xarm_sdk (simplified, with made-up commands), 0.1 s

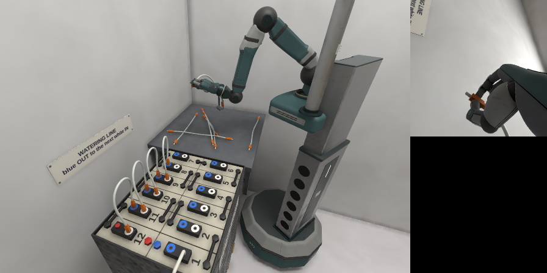R 450 439 1161, 93 35 -3, -25 72 65, 2, tips 19 33 107, 19 55 109, 6 45 63. Base. Camera -427 950 1479, 70 -47 -54, -56 -83 -1
arm.set_servo_cartesian([449.6, 439.3, 1161.3, 92.4, 49.5, 112.6])
arm.set_gripper_position(19)
arm.move_thumb(19.5, 32.7, 107.4)
arm.move_index(18.7, 55.0, 109.5)
arm.move_middle(6.0, 44.8, 62.9)
base.move(0.0, 0.0, 0.0)

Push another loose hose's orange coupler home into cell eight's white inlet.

arm.set_servo_cartesian([406.5, 472.1, 1171.0, 93.8, 51.2, 118.6])
arm.set_gripper_position(0)
arm.move_thumb(19.5, 55.6, 89.4)
arm.move_index(25.7, 29.0, 85.4)
arm.move_middle(6.0, 44.5, 62.6)
base.move(-0.1, 0.0, 0.0)
